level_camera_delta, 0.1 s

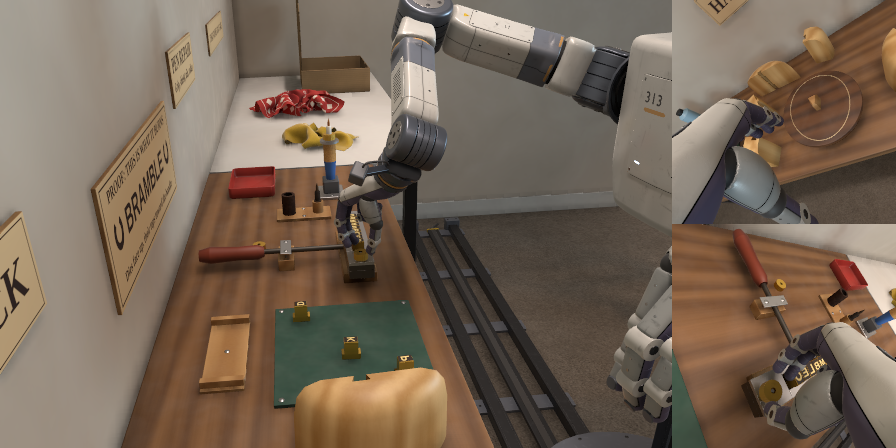R 27 458 916, 0 100 0, -67 0 74, 31, tips 15 24 124, 24 69 125, 6 70 125, -10 40 66, -22 39 60. L 242 268 337, 0 100 0, 96 0 29, 96, tips 15 12 123, 21 -106 124, 4 -106 125, -13 -107 122, -28 -104 102. Base. Camera 539, -1 42 91, 100 3 0

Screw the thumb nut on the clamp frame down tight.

R500508500500435500495t500504500i500496500m500496500r500500500l501500500 L500500500500500500500 B500500500
